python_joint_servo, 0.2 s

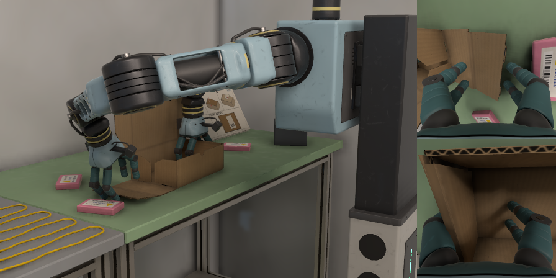R joints 76 30 -91 93 76 -86 -26, 470 -101 19, 0 -6 -100, -1 100 -6, 69, tips 19 -43 131, 19 43 131, -19 43 131, -19 -43 131. L joints 76 66 -93 100 106 -62 -63, 464 229 33, 1 -45 -89, -1 89 -45, 66, tips 19 41 131, 19 -41 131, -19 -41 131, -19 41 131. Torso joints 735. Base. Camera -431 1225 417, 53 -82 -20, -84 -54 0
right.servo_j([1.335, 0.520, -1.591, 1.629, 1.332, -1.499, -0.455])
right.gripper.move(0.069)
right.move_thumb(0.019, -0.043, 0.131)
right.move_index(0.019, 0.043, 0.131)
right.move_middle(-0.019, 0.043, 0.131)
right.move_ring(-0.019, -0.043, 0.131)
left.servo_j([1.333, 1.143, -1.622, 1.737, 1.851, -1.078, -1.099])
left.gripper.move(0.066)
left.move_thumb(0.019, 0.041, 0.131)
left.move_index(0.019, -0.041, 0.131)
left.move_middle(-0.019, -0.041, 0.131)
left.move_ring(-0.019, 0.041, 0.131)
torso.move(0.735)
base.move(0.000, 0.000, 0.000)

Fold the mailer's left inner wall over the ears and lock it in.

right.servo_j([1.330, 0.502, -1.606, 1.612, 1.320, -1.504, -0.451])
right.gripper.move(0.071)
right.move_thumb(0.018, -0.043, 0.131)
right.move_index(0.019, 0.045, 0.132)
right.move_middle(-0.019, 0.044, 0.131)
right.move_ring(-0.019, -0.042, 0.132)
left.servo_j([1.262, 1.171, -1.573, 1.683, 2.027, -1.036, -1.272])
left.move_middle(-0.019, -0.042, 0.131)
